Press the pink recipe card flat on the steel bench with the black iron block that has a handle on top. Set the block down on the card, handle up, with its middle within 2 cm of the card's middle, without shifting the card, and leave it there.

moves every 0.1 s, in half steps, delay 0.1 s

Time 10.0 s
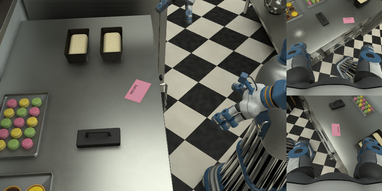C548 R530687532456564438414488549115t500428616i515570617m485570617e612608539 L559672394438567540548492587115t500572616i515429617m485429617e654587372

hold
R500502500 L500502500
R500512500e500512500 L500512500e500512500
R500526500e500526500 L500526500e502528500
R502538500e500538500 L500538500e502540500
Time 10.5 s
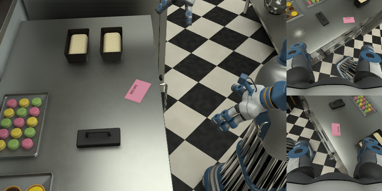C548 R530690532456564438414488549115t500428616i515570617m485570617e612609540 L559674394438567540548492587115t500572616i515429617m485429617e653588372

R500544500e500544502 L500546500e498542500
R500550500e497546504 L502552500e492542499
R500546500e498542502 L502548500e496540499
R502542500e500540500 L500540500e500540500
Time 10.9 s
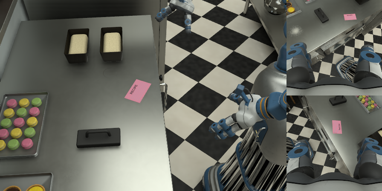C548 R530700532456564437414488549115t500428616i515570617m485570617e611618540 L559684394438567540548492587115t500572616i515429617m485429617e653597372

R502540500e500540500 L500540500e500542500
R500540500e500542500 L502540500e500542500
R500540500e500540500 L502540500e500542500
R500540500e500540500 L500540500e500540500
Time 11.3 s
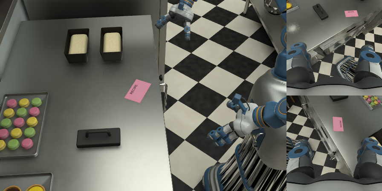C548 R530709532456564437414488549115t500428616i515570617m485570617e611627540 L559693394438567540548492587115t500572616i515429617m485429617e652606371

R500538500e500540500 L500540500e500540500
R500538500e500540500 L500538500e502540500
R502538500e500540500 L500538500e502540500
R502540500e500540500 L500540500e500540500
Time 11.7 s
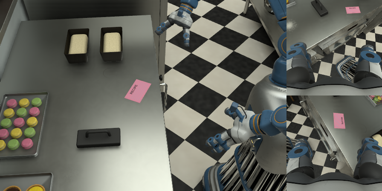C548 R530718532456564437414488549115t500428616i515570617m485570617e611636540 L559702394438567540548492587115t500572616i515429617m485429617e652615371

R500540500e500540500 L502540500e500540500
R500536500e500538500 L502538500e502540500
R500528500e504534497 L500528500e508540501
R500516500e504524497 L500516500e510528501
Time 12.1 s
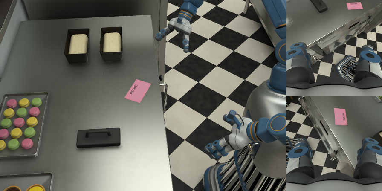C548 R530726532456564437414488549115t500428616i515570617m485570617e611645540 L559711394438567540548492587115t500572616i515429617m485429617e653624371

hold
hold
hold
R502502500
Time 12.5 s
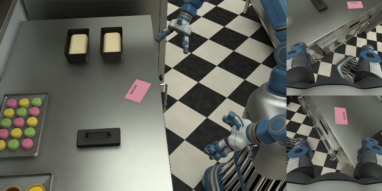C548 R530727532456564438414488549115t500428616i515570617m485570617e612648540 L559712394438567540548492587115t500572616i515429617m485429617e654627372

hold
L492498503500498500500t500496500i500505500m500505500
L470494510502494500500t500489500i500511500m500511500
L445492517502490500500t500488500i500512500m500512500
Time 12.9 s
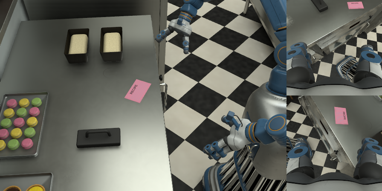C548 R530727532456564438414488549115t500428616i515570617m485570617e612648540 L558711394437567539547492588115t500570616i515432618m485432618e653627372

L426492524502486500500t500489499i500511499m500511499
L413490529502484500500t500490499i500510499m500510499
L409488530502484500500t500489500i500511500m500511500
L405488530504482503500t500488500i500512500m500512500
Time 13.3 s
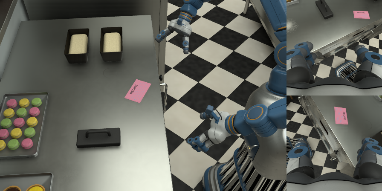C548 R530727532456564438414488549115t500428616i515570617m485570617e612648540 L541710400434567534538491592088t500556616i515446617m485446617e641628372

L403488531504482503500t500488500i500512500m500512500
L403490531502482502500t500488500i500512500m500512500
L403492533502482502500t500488500i500512500m500512500
L403496531504480501500t500495500i500504500m500504500
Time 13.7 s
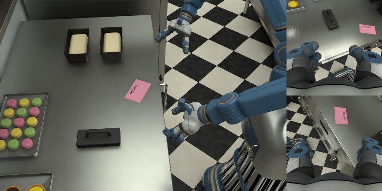C548 R530727532456564438414488549115t500428616i515570617m485570617e612648540 L520708406429566526526489596062t500543616i515458617m485458617e624629378

L401498529504480501500t500499500
L401502529502482502500t500498500i500501500m500501500
L403506527502482502500t500491498i500508499m500508499
L403512527504480503500t500498500i500502500m500502500
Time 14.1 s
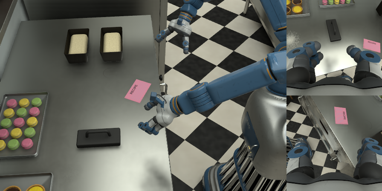C548 R530727532456564438414488549115t500428616i515570617m485570617e612648540 L498709413426565518512487598054t500539616i515462617m485462617e607634396

L404516525504480503500t500496499i500503499m500503499
L404524523502482500500t500501500i500500501m500500501
L408534522502482500500i500501500m500501500
L418544521502482502500
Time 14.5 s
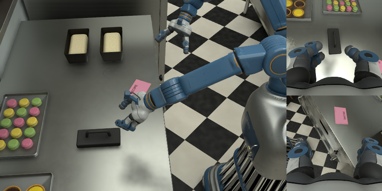C548 R530727532456564438414488549115t500428616i515570617m485570617e612648540 L477713419424565509499485599047t500535615i515465617m485465617e592647417

L434550513502484502500
L451550507502486502500
L467544504502490502500
L482532500502494502500
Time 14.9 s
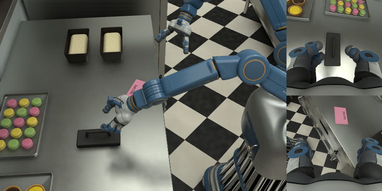C548 R530728532456564438414488549115t500428616i515570617m485570617e612648540 L464724422423564501488483598047t500536615i515466617m485466617e581667428

L494514499
hold
hold
hold
hold
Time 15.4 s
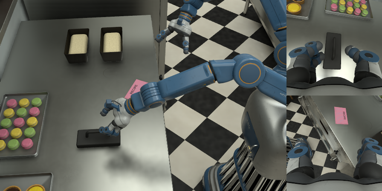C548 R530727532456564438414488549115t500428616i515570617m485570617e612648540 L462727422423563500486482597047t500536615i515466617m485466617e579672428

L502498498
hold
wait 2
L490516501t500496500i500505500m500505500
L479534503
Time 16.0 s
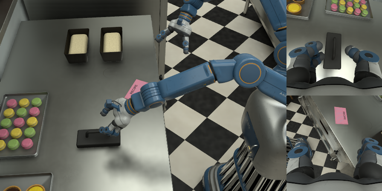C548 R530728532456564437414488549115t500428616i515570617m485570617e612648540 L463727422423563500486482597047t500536615i515466617m485466617e579671428

L467552504500498500500
L461562505t500496500i500505500m500505500
L465562503t500496500i500505500m500505500
L473550504i500505500m500505500
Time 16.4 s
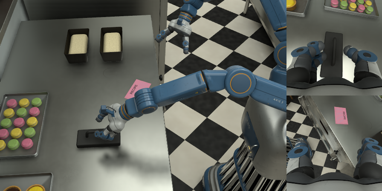C548 R530728532456564438414488549115t500428616i515570617m485570617e612648540 L456737423423564500485483597039t500532615i515471617m485471617e573685427

L483534504t500496500i500505500m500505500
L492522503t500496501i500505500m500505500
L498512502i500505500m499505500
Lt500496501i500505500m498504501
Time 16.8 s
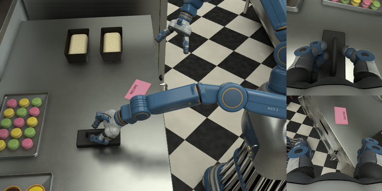C548 R530727532456564438414488549115t500428616i515570617m485570617e612648540 L452745423422563500485483597029t500528616i515476617m487477617e570698423

Lt500495500i500505500m497504501
Lt500494500i500505500m496504501
Lt500494500i500506500m496504501
Lt500494500i500506500m496505501
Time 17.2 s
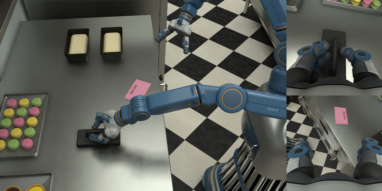C548 R530727532456564438414488549115t500428616i515570617m485570617e612648540 L452746423422563500485483597019t500523616i515481618m489482617e570698423

Lt500494500i500506501m496505502
Lt500494499i500507502m496506502
Lt500499499i500508501m496507501
hold
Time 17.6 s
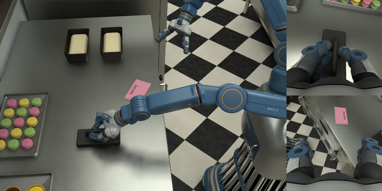C548 R530727532456564437414488549115t500428616i515570617m485570617e612648540 L452745424422563500486483597008t500517617i515486619m489488619e570698423

hold
Lt500494497i500505497m496501499
Lt500485492i500510494m496506496
Lt500479486i500516489m496511491
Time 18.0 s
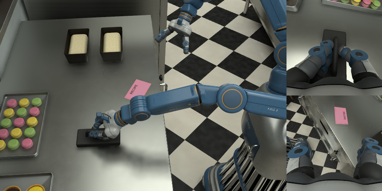C548 R530727532456564438414488549115t500428616i515570617m485570617e612648540 L452746423422563500485483597004t500518616i515490620m489493618e570698423

Lt500479485i499519487m497511492
Lt500481486i498520486m499507495
Li497521486m501502499
Li496521486
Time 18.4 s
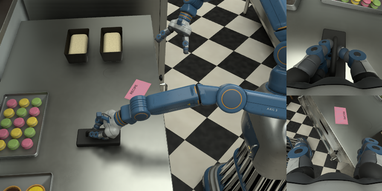C548 R530728532456564437414488549115t500428616i515570617m485570617e612648540 L452746424422563500485482597000t500514615i517489620m486500613e570699423

L501496496
L501486496
L502472498t500483487i495522485m502501499
L509450509
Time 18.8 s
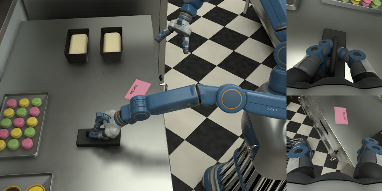C548 R530728532456564437414488549115t500428616i515570617m485570617e612648540 L452746424423564500485482597000t500513615i517489620m486499614e570698423

L517430524500502502500
R506496501 L531420553499506504500i499520487m499510493
L549426573500510502500
L555446584500512502500
